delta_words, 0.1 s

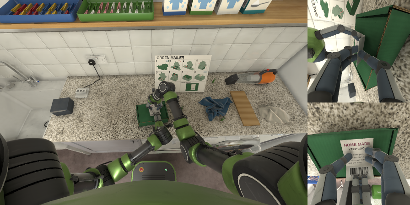R 5 802 420, 0 100 2, 98 0 19, 29, tips 0 -24 147, 12 22 148, -12 22 147. L 16 792 355, -17 37 91, 7 93 -37, 0, tips 0 7 145, 12 -6 147, -12 -7 147. Base. Head 0 60. Camera 895, 0 87 50, 100 0 0

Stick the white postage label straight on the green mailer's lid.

R right 2 down 13 near 6 tipaway 0 close 2t500501499i500499499m500501501 L right 1 tipaway 0t500491495i500508496m500508496 B500500500
